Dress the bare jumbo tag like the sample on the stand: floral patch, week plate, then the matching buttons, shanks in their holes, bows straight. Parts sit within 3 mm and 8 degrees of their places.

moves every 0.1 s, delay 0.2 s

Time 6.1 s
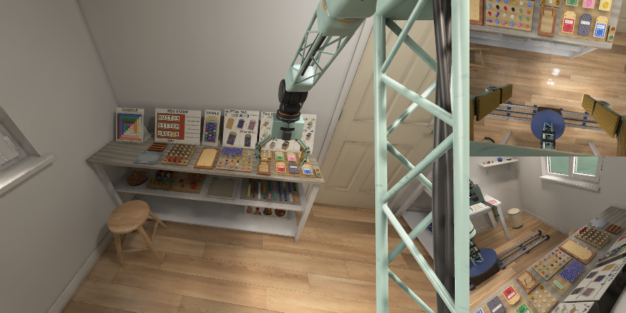C536 R554630417500600500599500486176e554468328

hold
B500502500
B500507500
B500515500
B500524500
B500531500
B500538500
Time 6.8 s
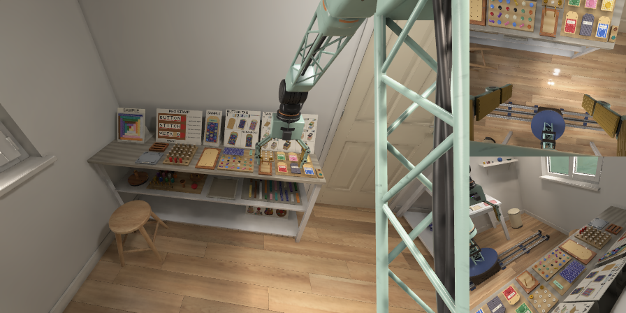C536 R553630417500600500599500486176e555468328

B500544500
B500550500
B500554500
B500559500
B500563500
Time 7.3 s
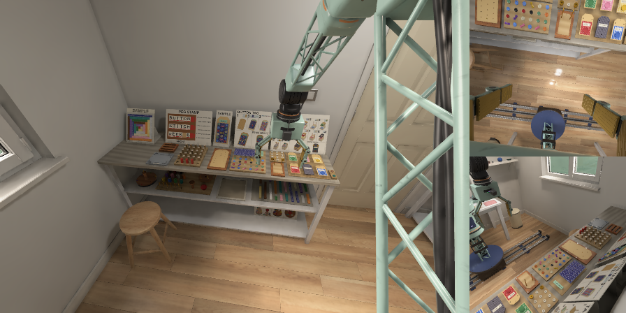C536 R554630417500600500599500486176e557468328

B500565501
B500567501
B500568500
B500569500
B500568500
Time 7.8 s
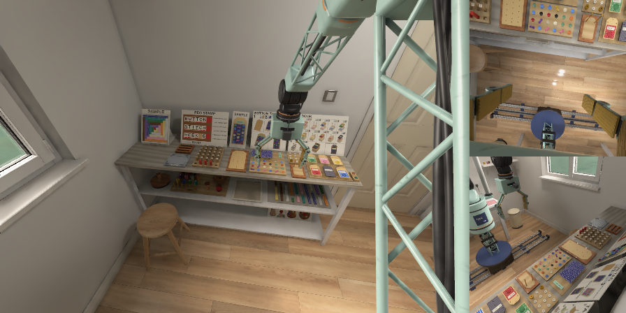C536 R553630417500600500599500486176e558468328

B500566500
B500564500
B500560500
B500556500
B500551500
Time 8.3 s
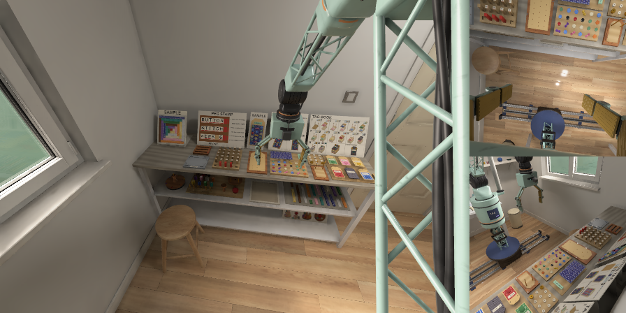C536 R554630417500600500599500486176e557468328

B500546500
B500539500
B500532500
B500525501
B500518500
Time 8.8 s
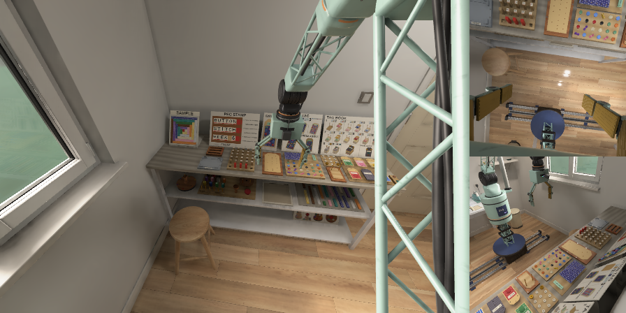C536 R554630417500600500599500486176e556468328

B500511500
hold
hold
hold
hold
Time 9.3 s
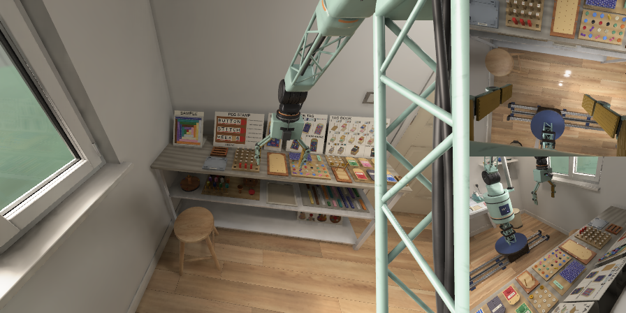C536 R554630417500600500599500486176e554468328

hold
R503502504501500500500
R506504509
R511506516502500500500
R515508523503500499500
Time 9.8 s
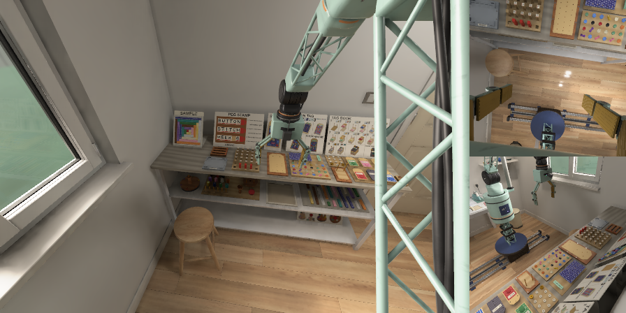C536 R554631418500600501599500486176e554468328

R519509528504500499500
R520509531504500499500
R521508531504500499500
R521506532505500499500
R522505532505500499500
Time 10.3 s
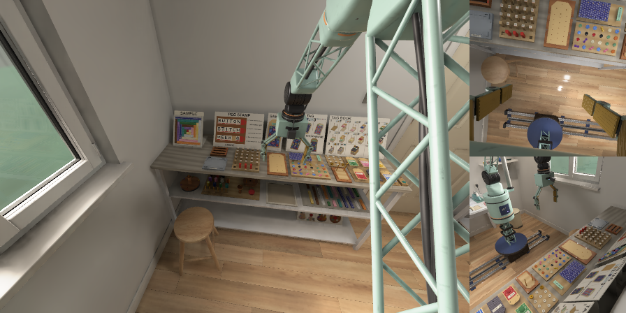C536 R563635431501600505599500486176e558474336

R521504532505500499500
R522504532505500499500
R521504532506500499500
R521503532506501499500
R521503532505501499500
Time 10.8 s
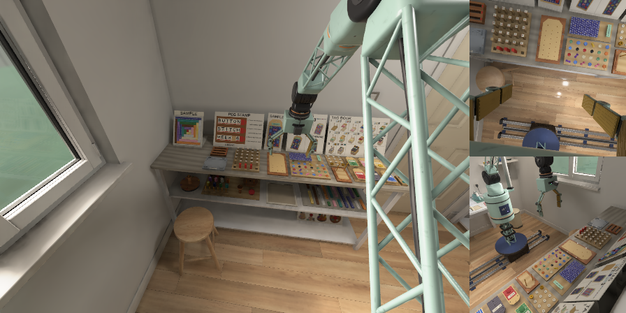C536 R575637448501599510599500486176e564482345

R522503532505500499500
R521503531505500499500
R521503531506500498500
R521505532506500498500
R521506532505500499500
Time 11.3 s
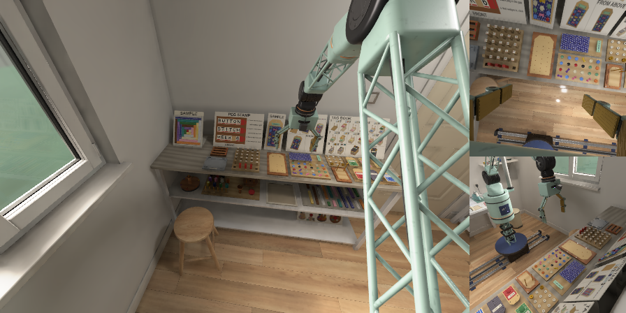C536 R586639465502599516599500486176e571490353

R521507532505500499500
R521509532506500499500
R521509532506501499500
R521512533505501499500
R521514533505500499500
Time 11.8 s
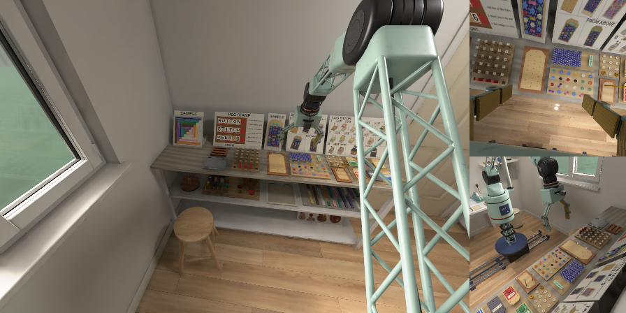C536 R598643482503597523599500486176e577501361

R521516532506500498500
R522518532506500498500
R521520532506500499500
R522524533506500499500
R521526532506500499500
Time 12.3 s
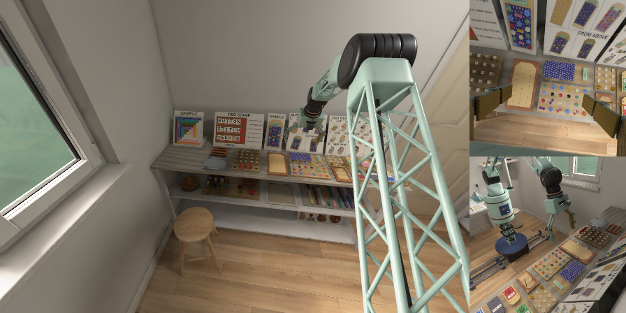C536 R608650498504596528599500486176e583516371

R520529533506500499500
R521534533506501499500
R521536532507501499500
R519535528507500498500
R516531524506500498500
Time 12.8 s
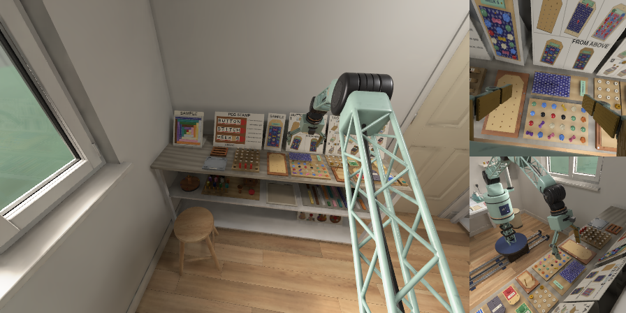C536 R620666516505594533599501485176e590539381

R511523518505500499500
R507515512505500499500
R503506505
hold
R500500500
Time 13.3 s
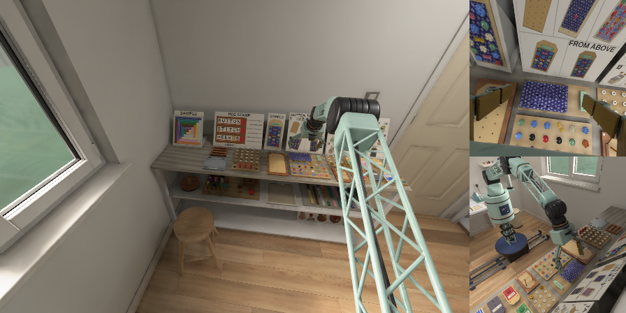C536 R627679525505592538599500485176e594557387

hold
hold
hold
R498513503
R497527505
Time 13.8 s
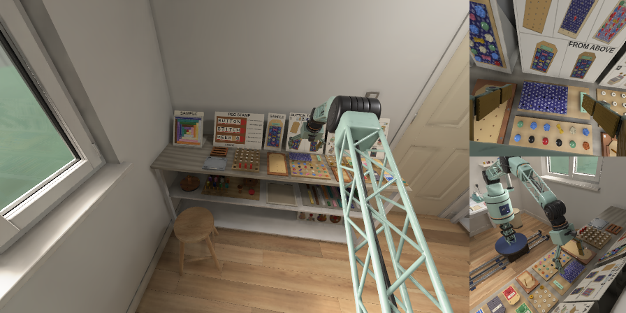C536 R627679526506591540599500485176e594556386

R497534507
R497528505
R498518504
R499514501
R500508500
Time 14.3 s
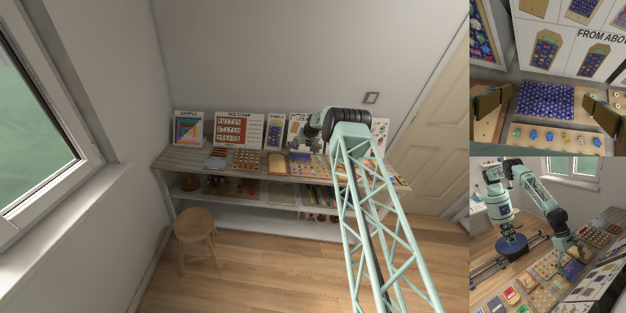C536 R625691528506592540599500485176e594567389

R500507500
R500506500
R500503500
hold
hold
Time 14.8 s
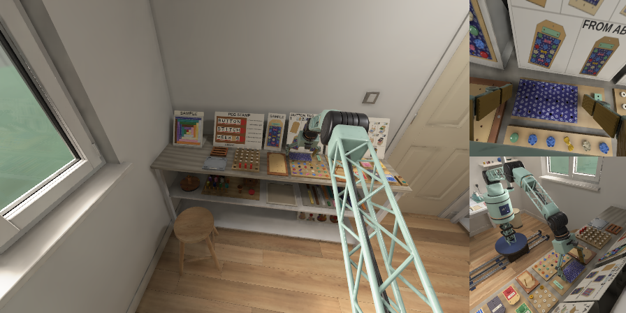C536 R625696529506591540599500485176e594570390

R500500500500500500480
hold
hold
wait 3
R500501500500500500496
hold
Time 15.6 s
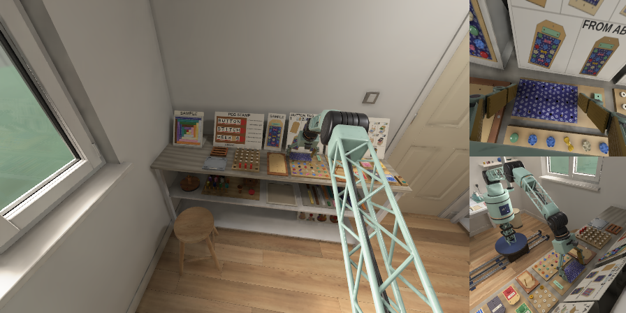C536 R625696529506591540599500485159e594570390

hold
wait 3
R500495500
R500490500
R499485499
R498486499
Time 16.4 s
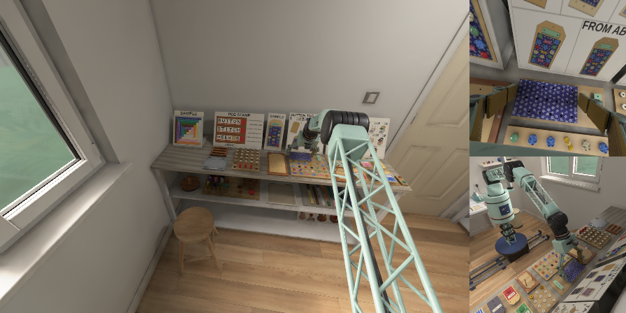C536 R625694529506591541599500485159e594569390

R496490498499504500500
R494495497499509500500
R489500495500514500500
R485500492500517499500
R482498489499519499500
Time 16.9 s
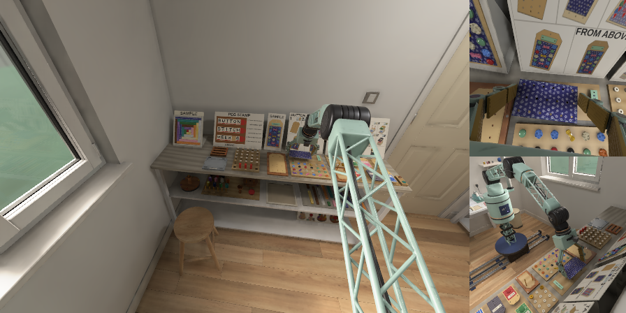C536 R623690527509591540597501476159e592564389

R480498489498519499500
R479499488498519499500
R479499488499519499500
R479498488499520499500
R479498488498520499500
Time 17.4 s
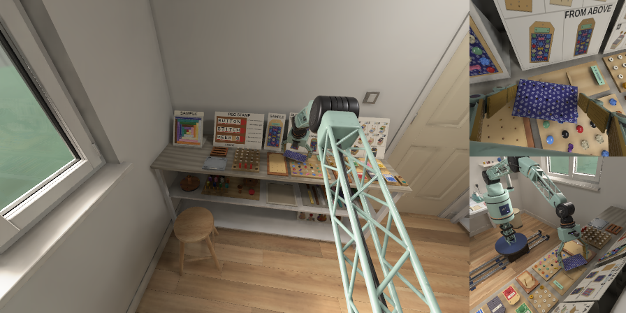C536 R614689522520591535585501448159e580557389

R479499488498519499500
R479499488498519499500
R479499488499519499500
R479500488499519499500
R479499489499519499500
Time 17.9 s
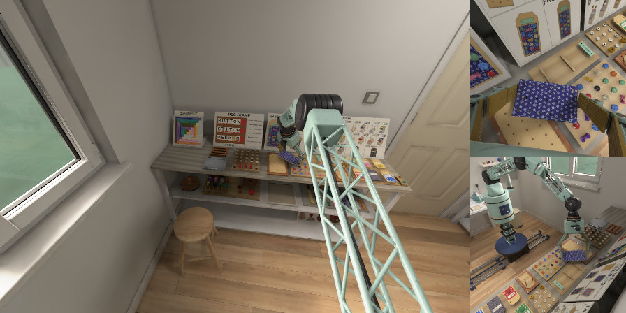C536 R602688515532591524559501419159e568555391

R479499489498519499500
R479499488498519499500
R479499488499519499500
R479500488499519499500
R480500488499519500500
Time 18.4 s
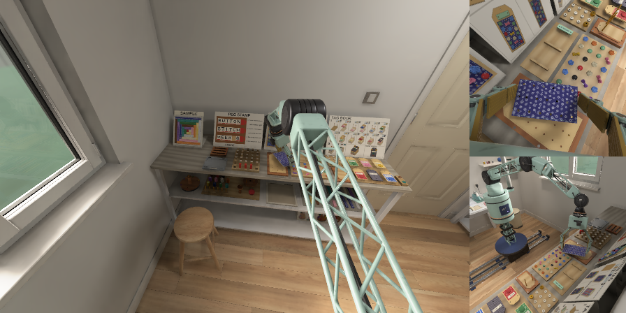C536 R591688509539591511527500404159e558560393

R482499489499520500500
R484500491499519500500
R489501494498515500500
R494500496498510500500
R498503498499505500500
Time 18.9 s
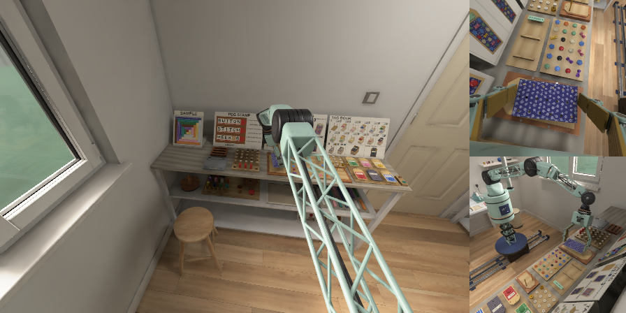C536 R582687504541591498494501400159e551569394

R500504499
hold
hold
hold
hold
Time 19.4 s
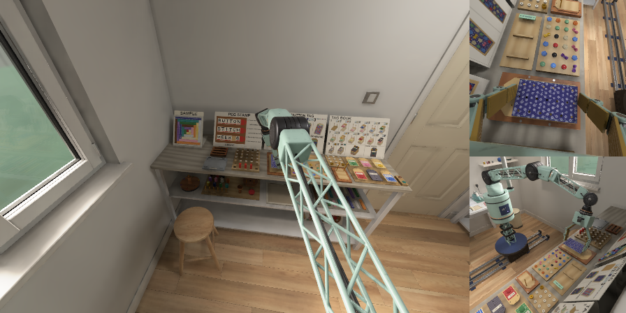C536 R580688503540591493485499401159e550577396

hold
hold
R501500500
hold
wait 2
R500506500
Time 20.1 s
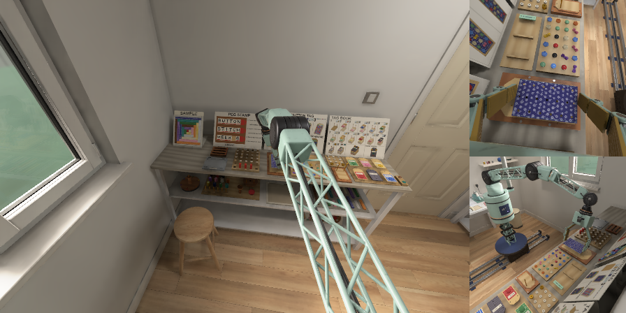C536 R580688503540591493485499401159e550576396

R500513500
R501515500
R500511499
R500507499501500500500
R500506500
R500503501
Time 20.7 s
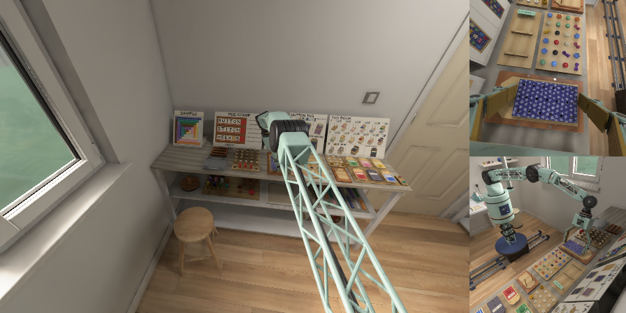C536 R581693503540591493485499401159e550580396

R500504500
hold
R500502500
hold
hold
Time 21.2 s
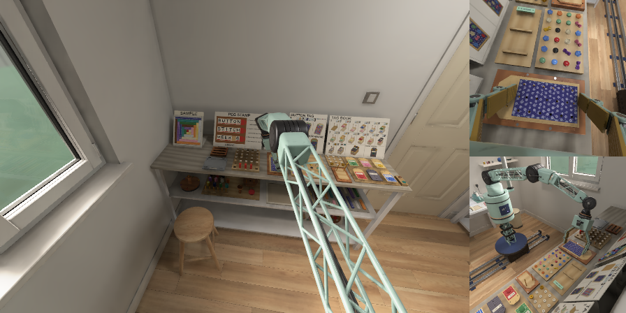C536 R581695503540591494485500401159e550580396

hold
R500500500500500500510
R500500500500500500509
hold
hold
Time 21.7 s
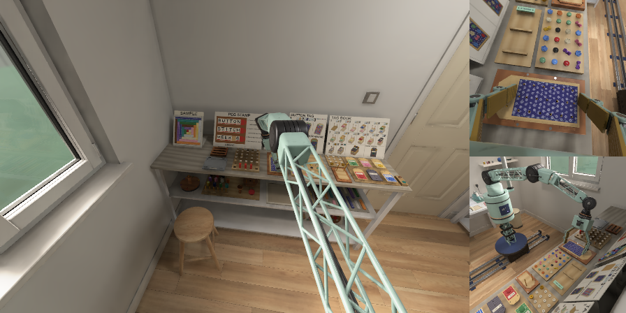C536 R581696503540591494485500401160e550581396

R500496500
R500490500
R500484500
R501482500
R504484501500498500460
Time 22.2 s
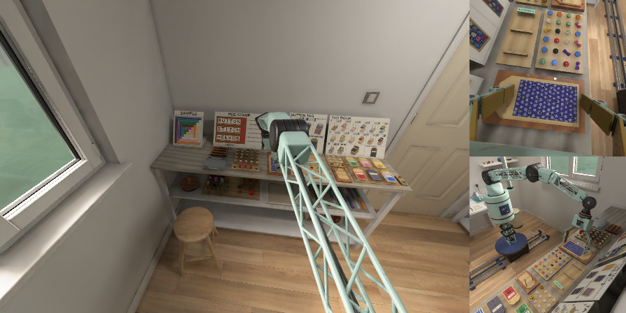C536 R581694503540591494485500401168e550579396

R508488502500493500460
R515494503500488500460
R522497505500484500460
R529497507500482500460
R533498509501481500460
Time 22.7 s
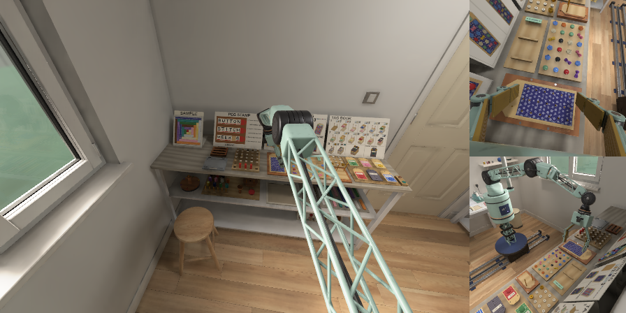C536 R584687504541591498495500400143e552569395

R535499509501481500460
R536499509501481500460
R536499509501481500460
R536499509501481500464
R537500509501481500500
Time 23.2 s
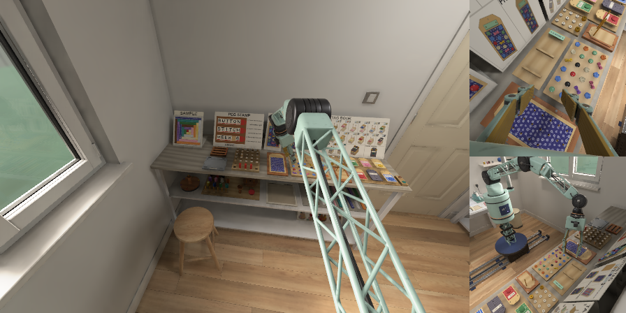C536 R602686508540591511529499404071e563559392

R536499509502481501500
R537499509502481501500
R536500508501480500500
R536500509501480500500
R537499509502481500500
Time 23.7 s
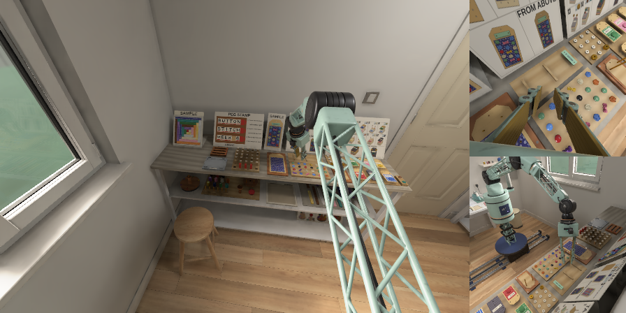C536 R621686513534591525560500420035e577553389

R537499509502481501500
R536500509501481501500
R537500509501480500500
R536501509502480500500
R533501508502481501500
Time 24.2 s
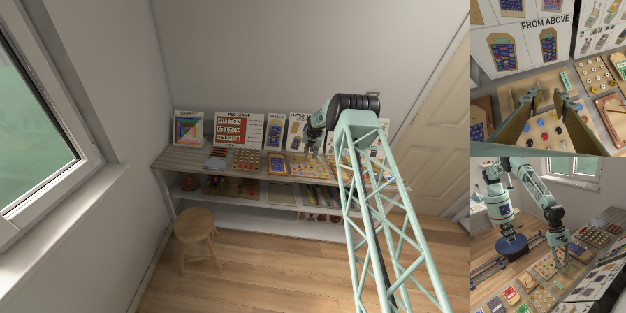C536 R640686517523591535585499447035e594555386

R529501507502481501500
R523502506502483501500
R515502505502487501500
R508502503502492500500
hold
